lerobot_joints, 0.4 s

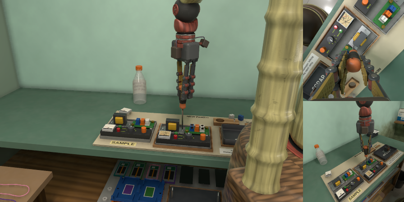R joints -11 16 36 93 0 36 -98, 558 100 1056, -1 0 -100, 95 32 -1, 26. Torso joints 395. Base. Camera -277 392 1375, 91 -19 -37, -21 -98 -1
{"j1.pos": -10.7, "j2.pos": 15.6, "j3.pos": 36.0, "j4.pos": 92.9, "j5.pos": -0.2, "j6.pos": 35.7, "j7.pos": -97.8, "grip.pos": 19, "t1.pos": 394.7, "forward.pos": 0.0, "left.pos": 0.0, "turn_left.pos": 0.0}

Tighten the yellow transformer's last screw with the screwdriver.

{"j1.pos": -10.7, "j2.pos": 15.4, "j3.pos": 36.5, "j4.pos": 93.2, "j5.pos": -0.3, "j6.pos": 34.8, "j7.pos": -46.6, "grip.pos": 12, "t1.pos": 394.5, "forward.pos": 0.1, "left.pos": 0.0, "turn_left.pos": 0.0}
